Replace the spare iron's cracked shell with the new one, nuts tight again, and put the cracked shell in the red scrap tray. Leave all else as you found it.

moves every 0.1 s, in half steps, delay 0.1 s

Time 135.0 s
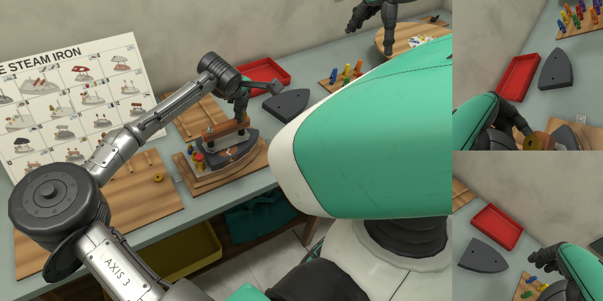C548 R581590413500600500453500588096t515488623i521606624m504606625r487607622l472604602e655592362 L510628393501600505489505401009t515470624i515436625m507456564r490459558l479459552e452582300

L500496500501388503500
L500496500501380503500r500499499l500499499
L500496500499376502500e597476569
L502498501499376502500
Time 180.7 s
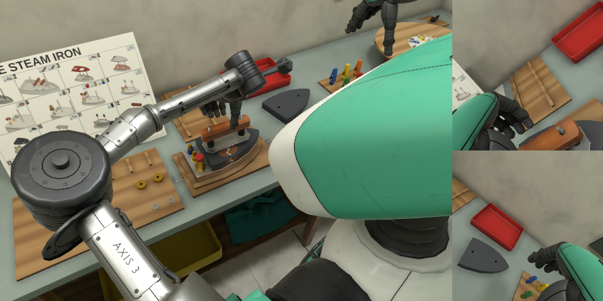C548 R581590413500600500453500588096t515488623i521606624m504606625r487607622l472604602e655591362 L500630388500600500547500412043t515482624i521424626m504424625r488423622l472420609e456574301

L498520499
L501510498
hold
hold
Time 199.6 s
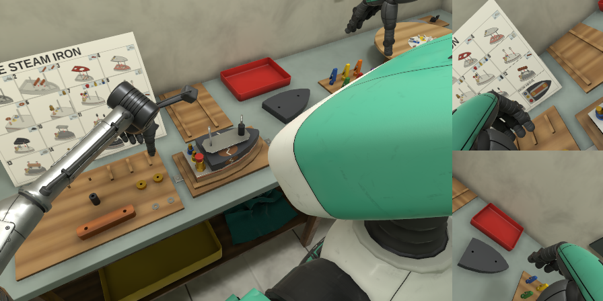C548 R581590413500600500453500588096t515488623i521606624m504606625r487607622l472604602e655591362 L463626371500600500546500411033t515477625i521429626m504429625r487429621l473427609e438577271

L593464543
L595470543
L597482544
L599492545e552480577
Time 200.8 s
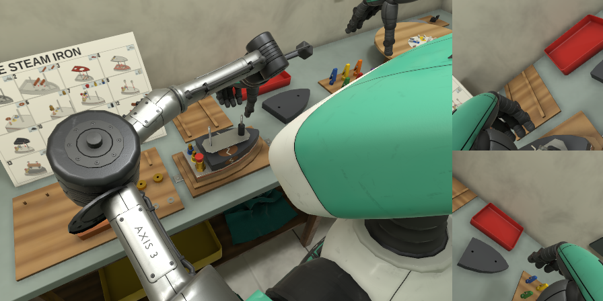C548 R581590413500600500453500588096t515488623i521606624m504606625r487607622l472604602e655592362 L510624393500600499546500411033t515477625i521429626m504429625r487429621l473427609e464571307

hold
hold
L498520499
L496544499
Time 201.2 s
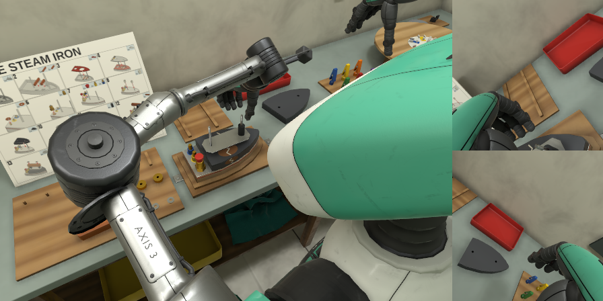C548 R581590413500600500453500588096t515488623i521606624m504606625r487607622l472604602e655592362 L510626393500600500546500411033t515477625i521429626m504429625r487429621l473427609e463572307

L496560499
L500560500
L502548501
L501530498e499508502
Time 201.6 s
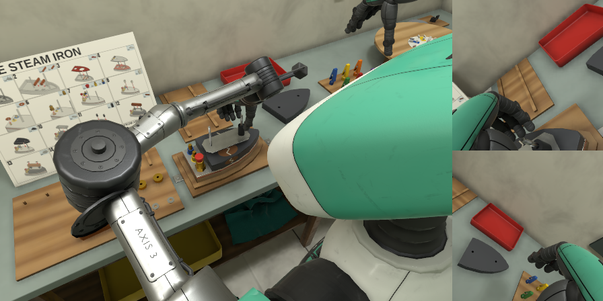C548 R581590413500600500453500588096t515488623i521606624m504606625r487607622l472604602e655592362 L510638393500600500546500411033t515477625i521429626m504429625r487429621l473427609e463577309

L500512500e502498501
hold
hold
L498500499t500496500i500504500m500502500r500502500l500502500
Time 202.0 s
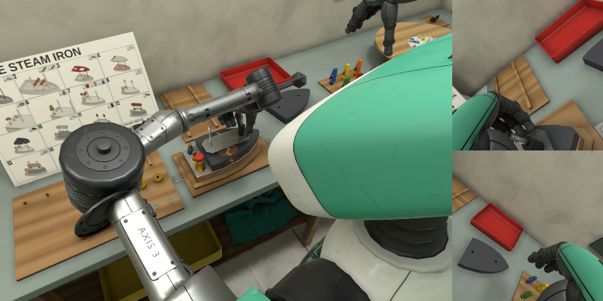C548 R581590413500600500453500588096t515488623i521606624m504606625r487607622l472604602e655591362 L510639393500600500546500411033t515477625i521429626m504429625r487429621l473427609e463577309

Lt500494500i500506500m500505500r500505500l500504500
Li500506500l500504500
Lt500495500i500506500m500505500r500505500l500505500
Lt500495500i500506500m500505500r500505500l500505500
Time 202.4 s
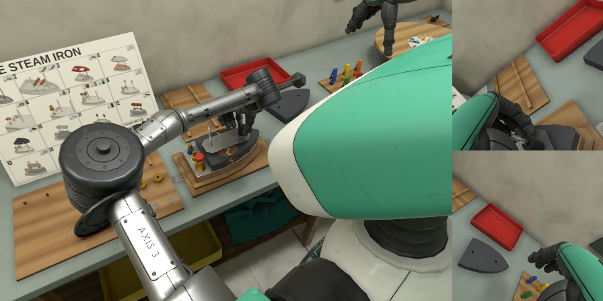C548 R581590413500600500453500588096t515488623i521606624m504606625r487607622l472604602e655591362 L510640393500600500546500411021t515471625i521436626m504434625r487434621l473431610e463577309

Lt500495500i500506500m500505500r500505500l500505500
Lt500495500i500506500m500505500r500505500l500506500
Lt500500499i500502499m500505500r500505500l500506500
Lt500500499i500501499m500505500r500505500l500506500
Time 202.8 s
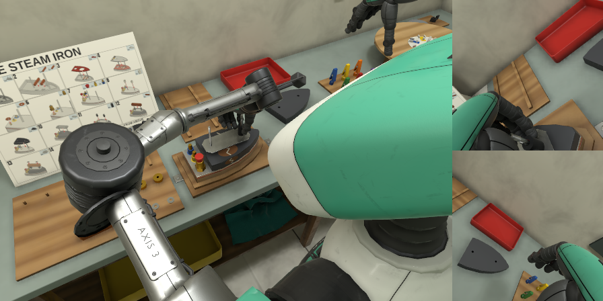C548 R581590413500600500453500588096t515488623i521606624m504606625r487607622l472604602e655591362 L510639393500600500546500411013t515468625i521440626m504440625r487440621l472438610e463577309

Lm500505500r500505500l500506500
Lm500505500r500505500l500506500
Lt500496499i500502499m500500499l500503500
Lt500491498i500505499m500500499
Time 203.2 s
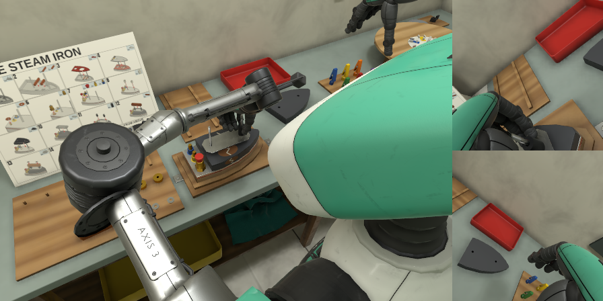C548 R581590413500600500453500588096t515488623i521606624m504606625r487607622l472604602e655591362 L510640393500600500546500411012t515469624i521441625m504443625r487446622l472445610e463577309

Lt501487497i499507498m501501499
Lt501491498i499505499
Lt501494499r500501500l500501500
Li500506498m500504498
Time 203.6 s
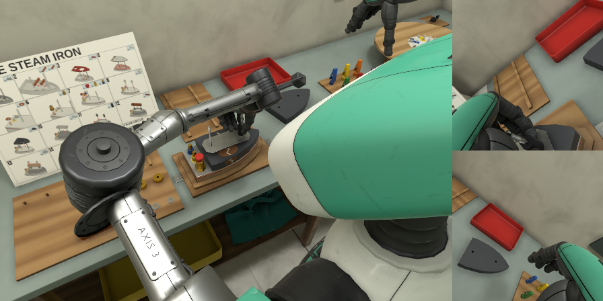C548 R581590413500600500453500588096t515488623i521606624m504606625r487607622l472604602e655591362 L510640393500600500546500411010t515467624i521440626m504442626r487447622l472445610e463577309

Lt501494498
Lt501493498m500503499
L500496500
L500480500
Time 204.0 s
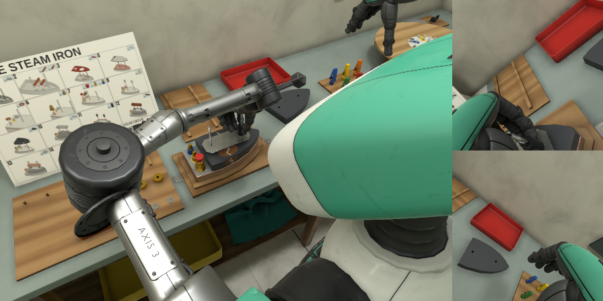C548 R581590413500600500453500588096t515488623i521606624m504606625r487607622l472604602e655591362 L510639393500600500546500411010t515467624i521442625m504443625r487448622l472446610e463577309

L500462500
L501452498
L501450498
L500450500
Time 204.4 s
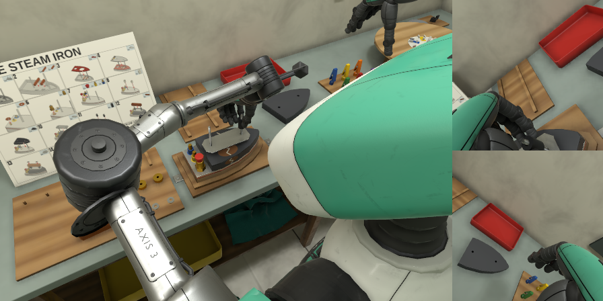C548 R581590413500600500453500588096t515488623i521606624m504606625r487607622l472604602e655591362 L510630393500600500546500411010t515467624i521441625m504443626r487448622l472446610e463574308

L500448500
L499450497e504478495
L493452495e500474487
L473460486
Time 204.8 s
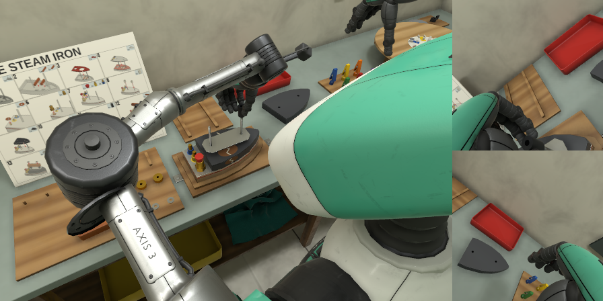C548 R581590413500600500453500588096t515488623i521606624m504606625r487607622l472604602e655591361 L509619392500600500546500411010t515467624i521441625m504443626r487448621l472446610e463569306

L449474476
L424484468
L408496460
L399500455e442506429
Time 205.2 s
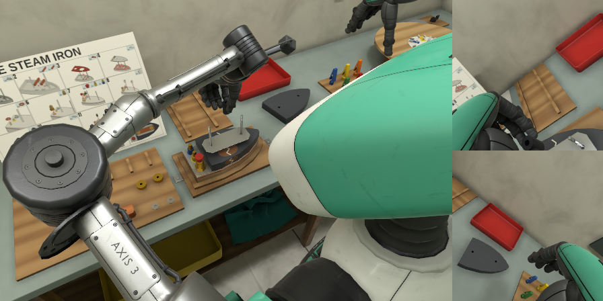C548 R581590413500600500453500588096t515488623i521606624m504606625r487607622l472604602e655591362 L493617385500600500546500411010t515467624i521441625m504443626r487448621l472446610e453570296

L399502455t502493498i499505499
L401510455
L405520457
L407534457e463524430
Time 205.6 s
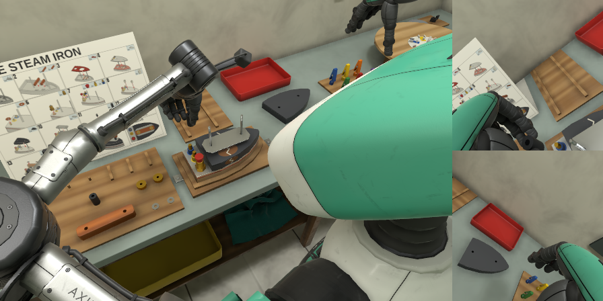C548 R581590413500600500453500588096t515488623i521606624m504606625r487607622l472604602e655592362 L475619377500600500546500411010t515467624i521441626m504443626r487448621l472446610e443573281

L411544459
L413550459
L413552459
L412552461t501491497m500503498
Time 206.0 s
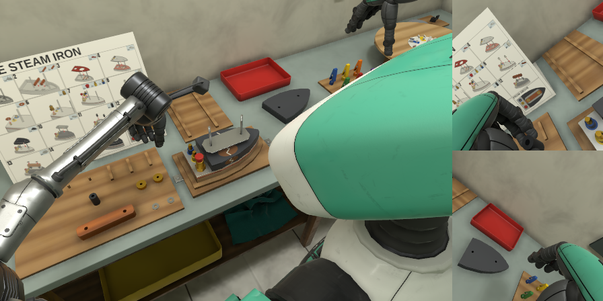C548 R581590413500600500453500588096t515488623i521606624m504606625r487607622l472604602e655591362 L457629369500600500546500411010t515467624i521441626m504443626r487448621l472446610e436580267

L412552461t501493498e487526440
L414552460t501492498i500506498
L418552461t501491498
L434552471t501490497i499507497
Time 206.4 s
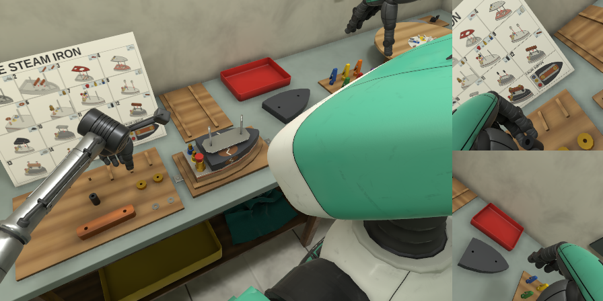C548 R581590413500600500453500588096t515488623i521606624m504606625r487607622l472604602e655592362 L439640361500600500546500411009t515467624i521441626m504443625r487448621l472446610e434586255

L454550480
L478548490
L491548495499498502500t501494498i500505498m500502499
L498546499
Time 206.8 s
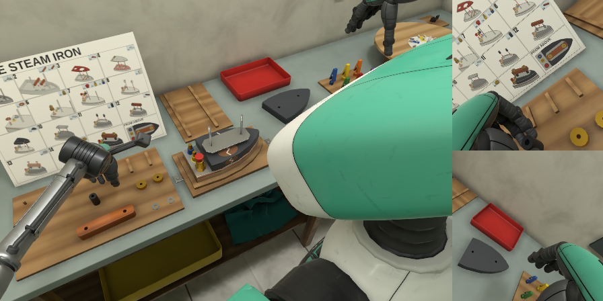C548 R581590413500600500453500588096t515488623i521606624m504606625r487607622l472604602e655592362 L433650358500600500546500411009t515467624i521441625m504443625r487448621l472446610e434590252

L500542500e499510508
L500530500e500502506
L500516500
L500508500
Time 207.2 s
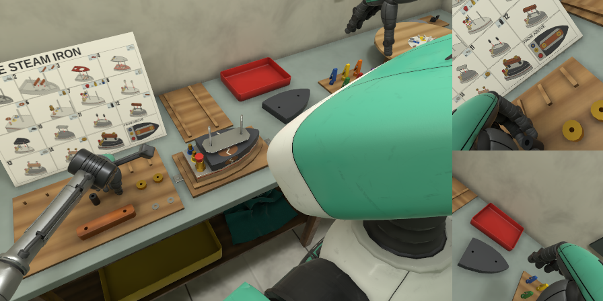C548 R581590413500600500453500588096t515488623i521606624m504606625r487607622l472604602e655592362 L432657358500600500547500412010t515467624i521441625m503443625r487448621l472446610e434592253

L501508498
hold
L500502500
hold
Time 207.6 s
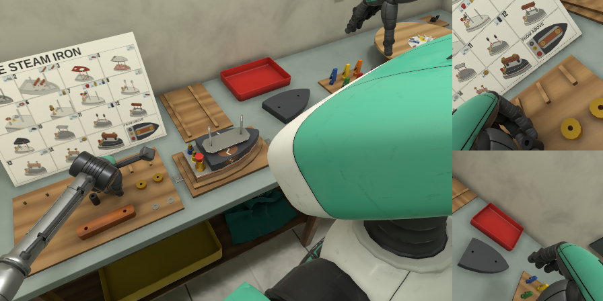C548 R581590413500600500453500588096t515488623i521606624m504606625r487607622l472604602e655592362 L432658358500600500547500412010t515467624i521441625m503444625r487448621l472446610e434592253

hold
Lt501495499i500503499m501501500
Lt500498500i500501500m500501500
Lt500501500i500499500m500499500r500499500l500499500
Lt500501500i500499500r500498500l500498500
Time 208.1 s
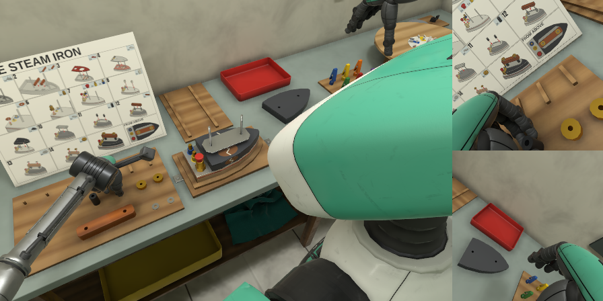C548 R581590413500600500453500588096t515488623i521606624m504606625r487607622l472604602e655592362 L432658358500600500547500412011t515468624i521441625m504443625r487448621l472446610e434592253

Lt500502500i500498500m500498500r500497500l500497500
Lt500502500i500497500m500497500r500497500l500497500
Lt500505500i500494500m500492500r500493500l500493500
Lt500509500i500490500m500488500r500486500l500486500
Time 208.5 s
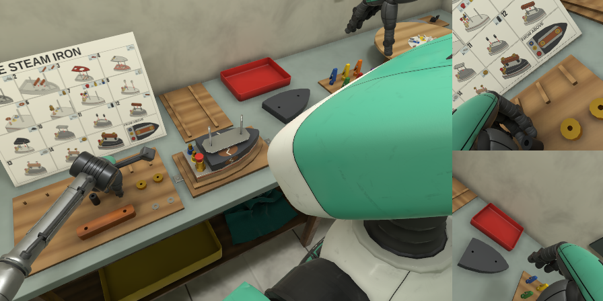C548 R581590413500600500453500588096t515488623i521606624m504606625r487607622l472604602e655592362 L432658358500600500547500412018t515471624i521437625m504439625r487443621l472442610e434592253

Lt500507500m500489500r500488500
Lr500489500l500490500
Ll500494499
hold
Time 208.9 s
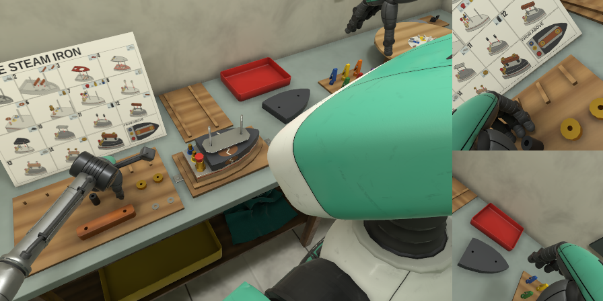C548 R581590413500600500453500588096t515488623i521606624m504606625r487607622l472604602e655592362 L432658358500600500547500412034t515478624i521429625m503428625r487429621l472427609e434592253

hold
hold
L501476498
L503450499t500501500i500499500r500499500
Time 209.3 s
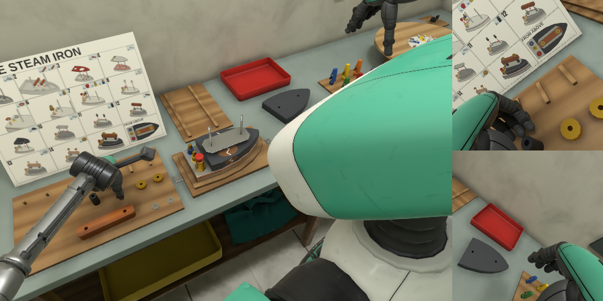C548 R581590413500600500453500588096t515488623i521606624m504606625r487607622l472604602e655592362 L432657358500600500547500412034t515478624i521429625m503428625r487428621l472426609e434592253

L511426504
L526422511501502498500t500503500i500497500m501497500r500497500l500497500
L551428524e504472527
L573440534501500496500t500503500i499497500e506468544
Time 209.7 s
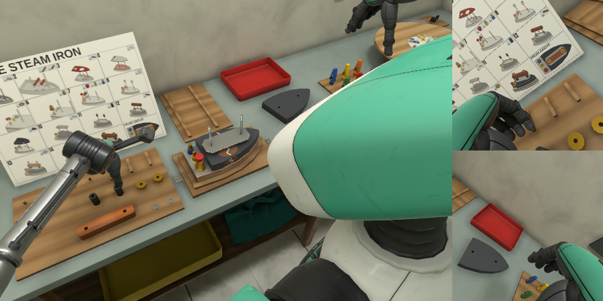C548 R581590413500600500453500588096t515488623i521606624m504606625r487607622l472604602e655592362 L440640361501600501546500411039t515480624i521426625m504426625r487425622l472423609e434587254

L586446538t500503500i499497500m500497500r500497500l501497500
L588448539501500496500i500497500
L590448540501500496500t500504500i500496500m500496500r500496500l500496500
L588450539501500496500e517470561
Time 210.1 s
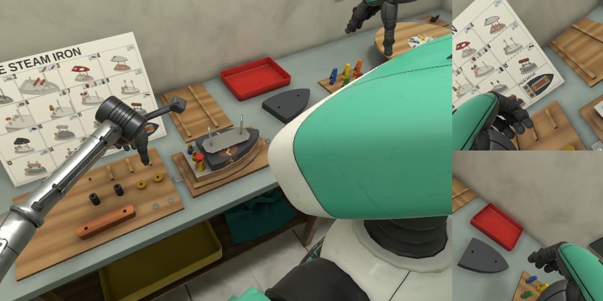C548 R581590413500600500453500588096t515488623i521606624m504606625r487607622l472604602e655592362 L456631368503600501547500412045t514483624i521423625m504423625r487422622l473420609e436581265

L588450539501500496500t501505500i500496500m500496500r500496500l500496500e523464563
L590452540501500496500t501502500i500498500r500498500l500498500e527466564
L594460541501500496500t500504500i500496500m500495500r500495500l501497500e532472568
L596470542501500496500t500502500i500498500m500498500r500498500l500498500e533476569
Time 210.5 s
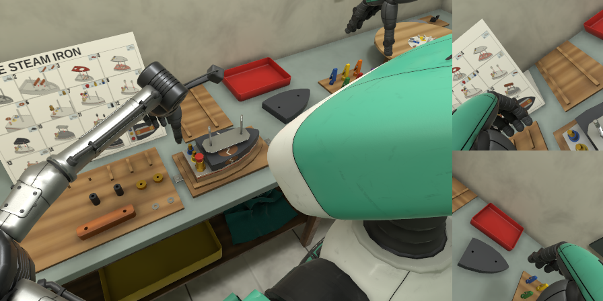C548 R581590413500600500453500588096t515488623i521606624m504606625r487607622l472604602e655592362 L475622377505600502547499412053t515487624i521419625m504419625r487419622l472417609e441575278

L598480542501500496500t500505500i500495500m500495500r500495500l500495500e539482571
L596496542501500496500t500502500i500498500m500499500r500498500l500498500e542488569
L588510539t500505500i500495500m500496500r500495500l500496500
L574522532
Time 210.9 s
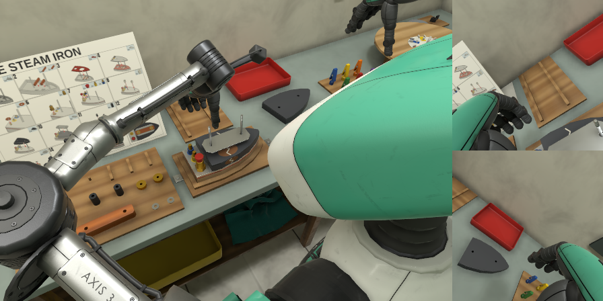C548 R581590413500600500453500588096t515488623i521606624m504606625r487607622l472604602e655591362 L494620385507600502547499412061t515491624i521415625m504415625r487414622l472412609e450572293

L544542519501502498500
L518556508
L502560501e494524504
L499552497e497516503
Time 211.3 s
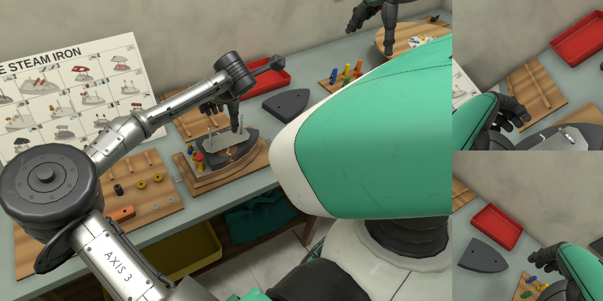C548 R581590413500600500453500588096t515488623i521606624m504606625r487607622l472604602e655592362 L500630388508600502546498411066t515494624i521412625m504413625r487412622l472410609e453576298

L501530498
hold
hold
hold
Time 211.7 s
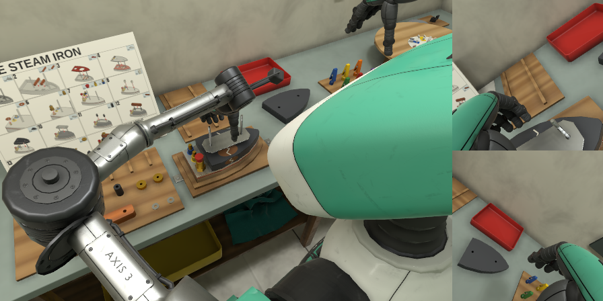C548 R581590413500600500453500588096t515488623i521606624m504606625r487607622l472604602e655592362 L500634388508600503546499411066t515494624i521412625m504413625r487412622l472410609e452577299

L500518500
L500534500502500501500
L500546500
L500544500
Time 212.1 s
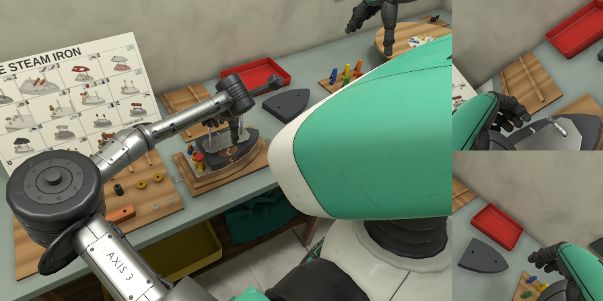C548 R581590413500600500453500588096t515488623i521606624m504606625r487607622l472604602e655592362 L500641388508600503546499411066t515494624i521412625m504413625r487412622l472410609e452580299

L500536500
L500524500
hold
hold
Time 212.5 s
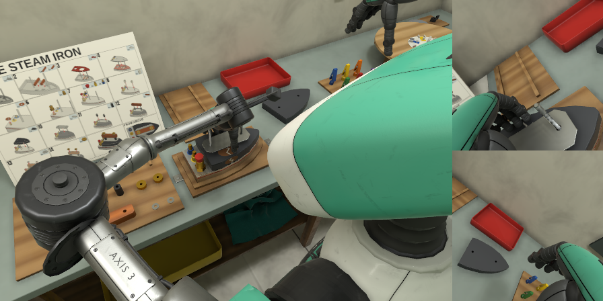C548 R581590413500600500453500588096t515488623i521606624m504606625r487607622l472604602e655592362 L500645388508600504546500411066t515494624i521412625m504413625r487412622l472410609e452583300

L501502498t500496500i500503500m500503501r500503500l500504500
Lt500490500i500509500m500508501r500509500l500509500
Lt500487500i500512500m500512500r500512500l500513500
Lt500488500i500512500m500512500r500512500l500506500
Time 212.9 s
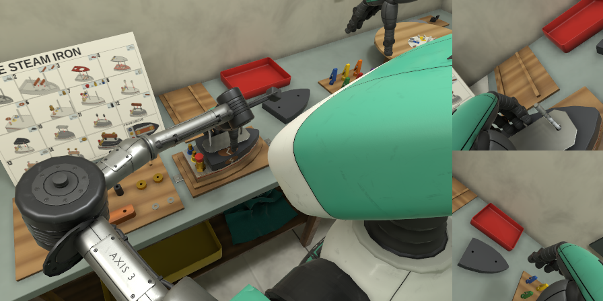C548 R581590413500600500453500588096t515488623i521606624m504606625r487607622l472604602e655592362 L500645388508600504546500411052t515487624i521420625m504419625r487420622l472419609e452583300

Lt500497500i500501500m500501500r500505500l500503500
Lt501491499i500502500r500501500
Lt501483498i500505499m500499500r501502500
Li500507499m500501500
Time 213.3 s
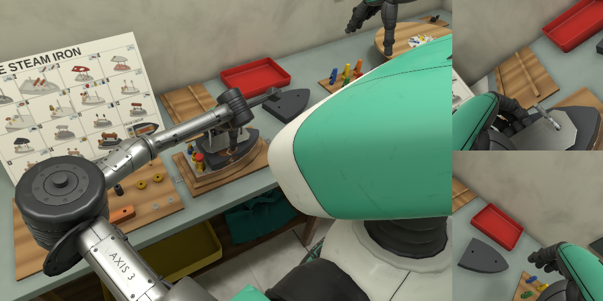C548 R581590413500600500453500588096t515488623i521606624m504606625r487607622l472604602e655592362 L500645388507600504546500411048t515485624i521422625m504421625r487422622l472422609e452583300

Lt501482497i500511498m500505499l500502500
Lr500503499l500503500
hold
hold
L500484500e499488496
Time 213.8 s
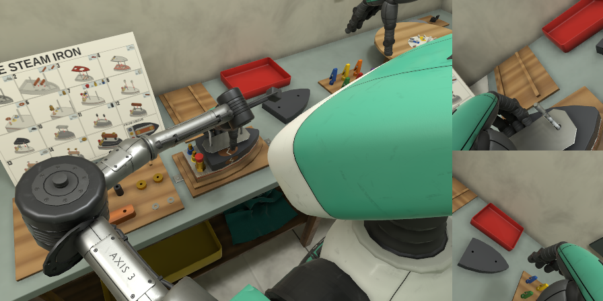C548 R581590413500600500453500588096t515488623i521606624m504606625r487607622l472604602e655592362 L500645388508600504546500411047t515484624i521422625m504422624r487422622l472425609e452583300

L500464500e503478497
L500448500e501472492
L501446498
L500444500
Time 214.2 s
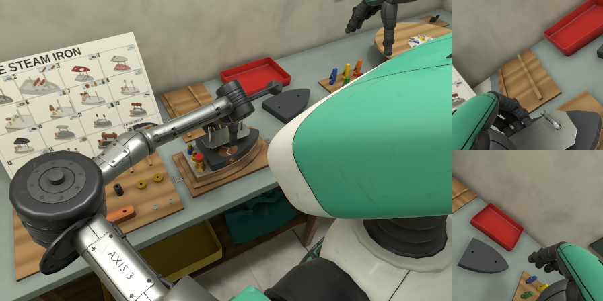C548 R581590413500600500453500588096t515488623i521606624m504606625r487607622l472604602e655592362 L500639388508600503546499411047t515484624i521422625m504422625r487422621l472425609e452578299

L500444500
L500446500
L498448499
L493450495
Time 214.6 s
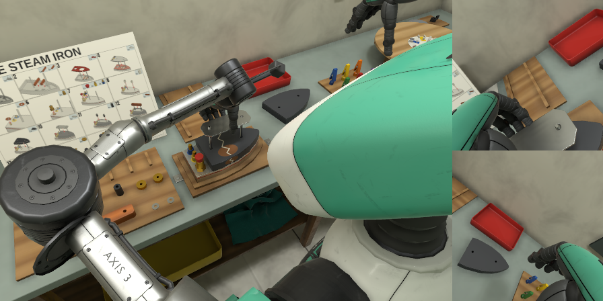C548 R581590413500600500453500588096t515488623i521606624m504606625r487607622l472604602e655592362 L500626388508600503546499411047t515484624i521422625m504422625r487422621l472425609e452574298

L484452490e492480480
L457464477e477486462
L428480463e460498439
L409490452e450508424
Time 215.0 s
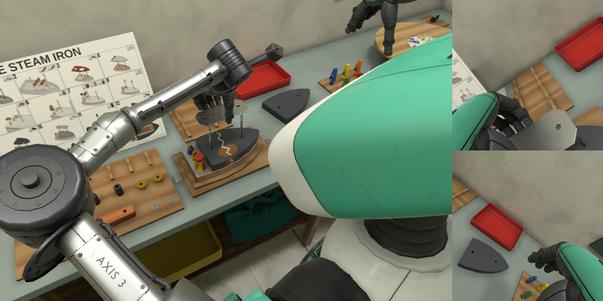C548 R581590413500600500453500588096t515488623i521606624m504606625r487607622l472604602e655591362 L492619384508600504546500411047t515484624i521422625m504422625r487422621l472425609e448572290

L402494447e452512418
L402494447e459514416
L401494449t500482497m500504500e465514418
L404494448e471518418
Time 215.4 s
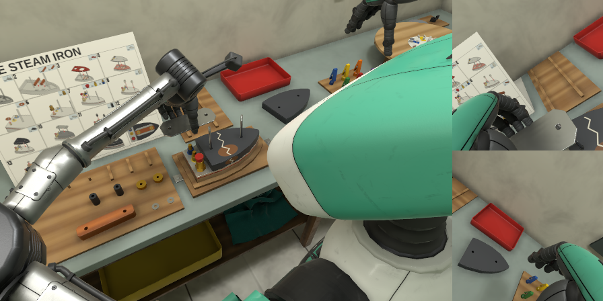C548 R581590413500600500453500588096t515488623i521606624m504606625r487607622l472604602e655591362 L474618374508600504546500411047t515484624i521422625m504422625r487422621l472425609e439575273

L402494447e477520418
L402492447e484520425
L401492449e488518424
L402496447e493520434
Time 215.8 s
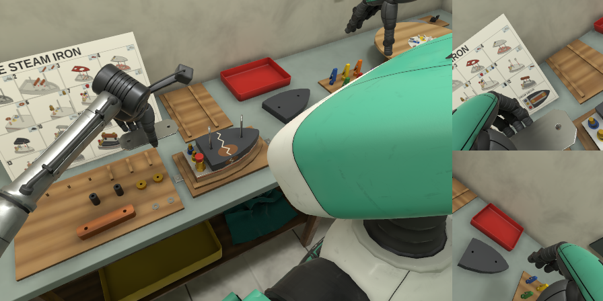C548 R581590413500600500453500588096t515488623i521606624m504606625r487607622l472604602e655591362 L451617362508600504546500411047t515484624i521422625m504422625r487422621l472425609e435579256

L402494447e497518435
L403494450e500514445
L405492450
L416494454
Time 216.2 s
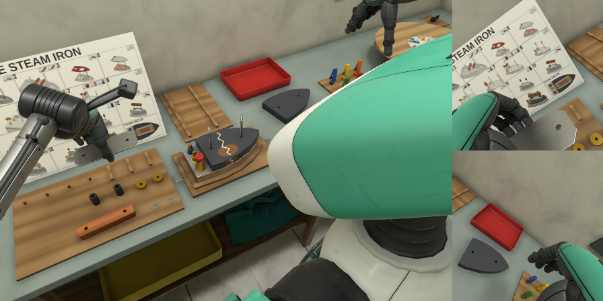C548 R581590413500600500453500588096t515488623i521606624m504606625r487607622l472604602e655591362 L431616352508600504546500411047t515484624i521422625m504422625r487422621l472425609e435583244

L433496462
L461498478
hold
hold
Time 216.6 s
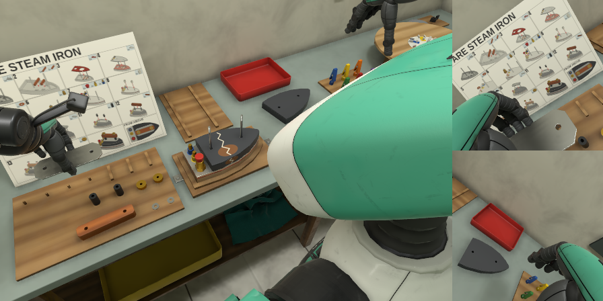C548 R581590413500600500453500588096t515488623i521606624m504606625r487607622l472604602e655591362 L422616347508600504546500411047t515484624i521422625m504422625r487422621l472425609e435585240

hold
hold
hold
hold
Ri501500500r500492501l500499501
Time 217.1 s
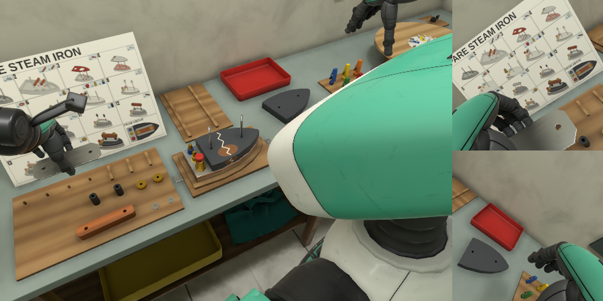C548 R581590413500600500453500588096t515488623i521606624m504606625r487607622l472604602e655591362 L422616347508600504546500411047t515484624i521422625m504422625r487422621l472425609e435585240

Ri502500500m501500500r500462496l502480507
Rm502500500r502437471l505448498
Ri502500500m502500500r502446450l507437471
Rr502473451l505458452
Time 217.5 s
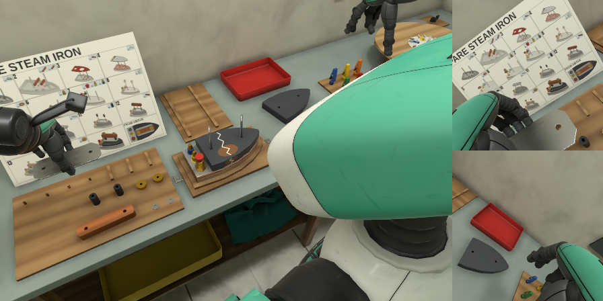C548 R581590413500600500453500588096t515488623i523605624m506606625r489541584l478543589e655591362 L422616347508600504546500411047t515484624i521422625m504422625r487422621l472425609e435585240

Rr501495472
Rl501500484
Rl501500498
R487504495r500500499l501500498
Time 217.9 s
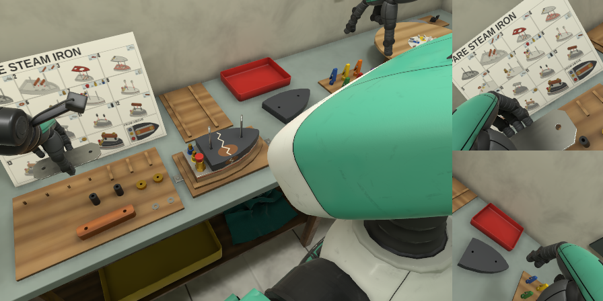C548 R581590413500600500453500588096t515488623i524605624m506606625r490540567l479538563e655591362 L422616347508600504546500411047t515484624i521422625m504422625r487422621l472425609e435585240

R463514489l500501497
R437524480
R417530476
R406532472
